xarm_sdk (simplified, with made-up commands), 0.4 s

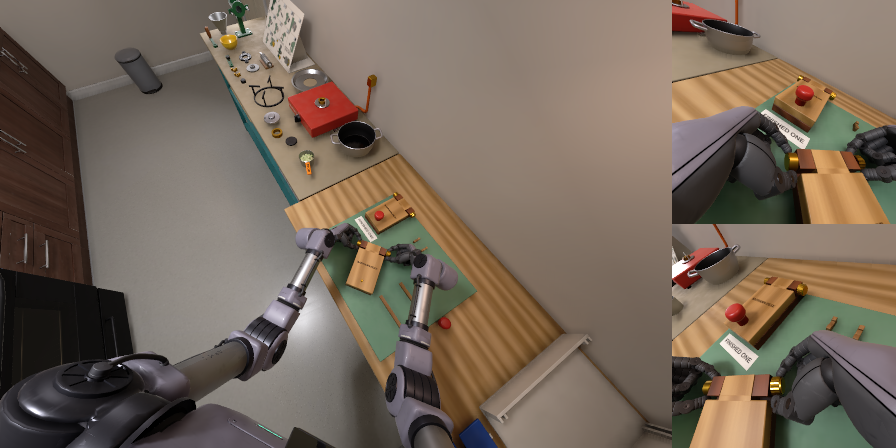R 540 -64 900, -18 75 -64, 89 -15 -42, 12, tips 13 28 123, 22 65 124, 5 44 71, -11 40 63, -27 38 56. L 538 68 900, -2 -75 -66, -97 -15 21, 11, tips 14 -28 124, 22 -66 125, 5 -43 69, -11 -40 61, -27 -38 56. Base. Camera 217 23 1720, 40 17 -90, 38 -92 0
right.set_servo_cartesian([539.7, -64.3, 900.1, -146.6, -40.0, 57.7])
right.set_gripper_position(104)
right.move_thumb(13.5, 27.8, 123.4)
right.move_index(22.1, 65.5, 124.4)
right.move_middle(5.0, 43.6, 70.9)
right.move_ring(-11.4, 40.4, 62.9)
right.move_little(-27.1, 37.6, 56.3)
left.set_servo_cartesian([538.2, 68.0, 899.9, 162.6, -46.5, -68.2])
left.set_gripper_position(98)
left.move_thumb(14.0, -28.4, 123.6)
left.move_index(22.1, -65.5, 124.6)
left.move_middle(5.0, -43.4, 69.2)
left.move_ring(-11.4, -40.2, 61.1)
left.move_little(-27.2, -37.9, 55.8)
base.move(0.0, 0.0, 0.0)

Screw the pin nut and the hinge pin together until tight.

right.set_servo_cartesian([538.3, -63.8, 900.3, -192.3, -50.0, 91.0])
right.set_gripper_position(82)
right.move_thumb(15.4, 29.5, 124.3)
right.move_index(22.2, 65.0, 125.5)
right.move_middle(5.0, 43.6, 73.9)
right.move_ring(-11.4, 40.4, 65.9)
right.move_little(-27.1, 37.7, 58.8)
left.set_servo_cartesian([539.4, 69.3, 899.5, 123.5, -23.7, -44.9])
left.set_gripper_position(53)
left.move_thumb(15.8, -35.1, 122.5)
left.move_index(21.7, -60.3, 123.6)
left.move_middle(5.0, -43.3, 72.5)
left.move_ring(-11.4, -40.2, 65.1)
left.move_little(-27.1, -37.8, 57.9)
base.move(0.1, 0.1, 0.0)
